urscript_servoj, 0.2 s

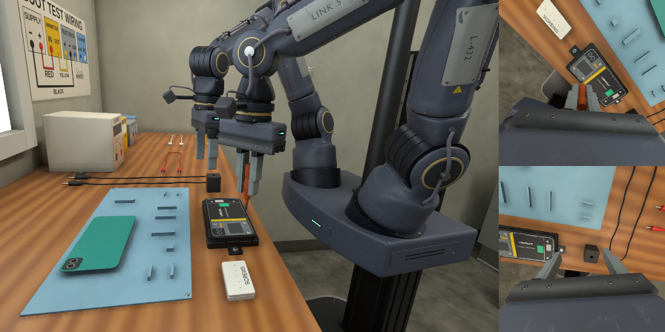R joints -25 30 1 100 -22 61 30, 432 -69 913, 1 -1 -100, 14 -99 1, 80. L joints -14 19 6 111 -24 60 -108, 391 134 914, 0 0 -100, 61 -79 0, 14. Torso joints 437. Camera 550 571 1085, -33 -90 -27, -94 32 7
servoj([-0.4330, 0.5220, 0.0199, 1.7388, -0.3830, 1.0688, 0.5246]) # right
rq_move(70) # right
servoj([-0.2424, 0.3346, 0.1123, 1.9384, -0.4245, 1.0385, -1.8821]) # left
rq_move(224) # left
set_torso([0.437])

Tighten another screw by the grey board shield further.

servoj([-0.2981, 0.3248, 0.0368, 1.9397, -0.3970, 1.0333, -1.4490]) # left
rq_move(254) # left
